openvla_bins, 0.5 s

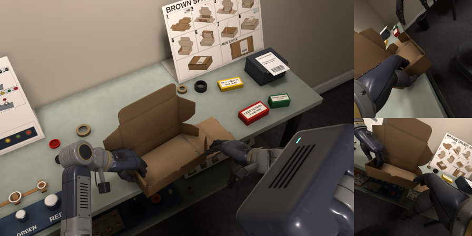R 124 146 1016, -32 60 73, -45 -78 44, 96, tips 15 -12 123, 21 106 124, 4 106 125, -12 107 121, -28 104 102. L -132 187 1070, 8 63 78, -88 42 -24, 3, tips 16 -47 123, 20 -65 124, 4 -64 124, -12 -62 120, -27 -63 109. Base. Camera 1758, -2 -65 -76

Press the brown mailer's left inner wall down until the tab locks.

77 169 99 146 149 114 255 128 128 128 128 128 128 128 128 128 128 128 128 128 128 128 128 128 128 128 128 128 1 128 128 128 128 128 128 128 128 128 128 128 128 128 128 128 128 128 128
